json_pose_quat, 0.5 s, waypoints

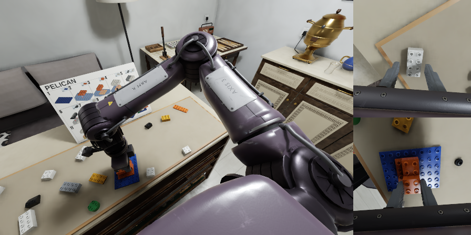R 416 -2 60, -1 0 -100, 96 -27 -1, 31. L 606 469 57, 0 0 -100, -55 -83 0, 50. Base. Camera 123 -42 581, 56 -38 -73, -56 -83 0
{"right": {"position": [0.416, -0.002, 0.060], "rotation": [0.002, -0.796, -0.606, 0.002], "gripper": 0.031}, "left": {"position": [0.606, 0.469, 0.057], "rotation": [0.001, -0.958, 0.288, -0.001], "gripper": 0.050}, "base": [0.000, 0.000, 0.000]}

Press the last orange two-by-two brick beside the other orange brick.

{"right": {"position": [0.419, 0.000, 0.047], "rotation": [0.002, -0.795, -0.606, 0.001], "gripper": 0.000}, "left": {"position": [0.602, 0.465, 0.032], "rotation": [0.000, -0.958, 0.288, 0.000]}}
